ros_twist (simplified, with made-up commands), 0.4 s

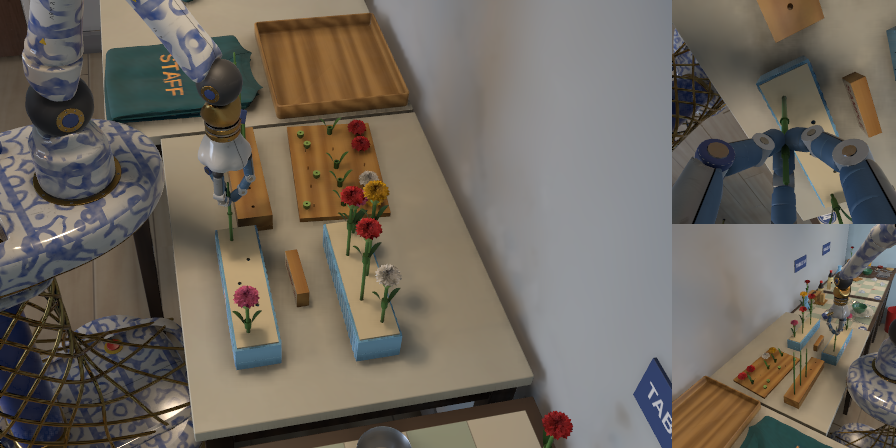R 269 -205 177, 1 0 -100, 26 -97 0, 1, tips 0 -8 146, 8 4 146, -7 4 146. Base. Camera -184 -1195 1225, 40 57 -72, 84 -54 4

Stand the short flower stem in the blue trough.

twist: {linear: {x: 0.000, y: 0.000, z: -0.023}, angular: {x: 0.00, y: 0.00, z: 0.00}}
gripper: {position: 0.000}
thumb: {thumb_x: 0.000, thumb_y: -0.013, thumb_z: 0.008}
index: {index_x: 0.012, index_y: 0.009, index_z: 0.011}
middle: {middle_x: -0.014, middle_y: 0.013, middle_z: 0.014}
cmd_vel: {linear: {x: 0.000, y: 0.000}, angular: {z: 0.000}}
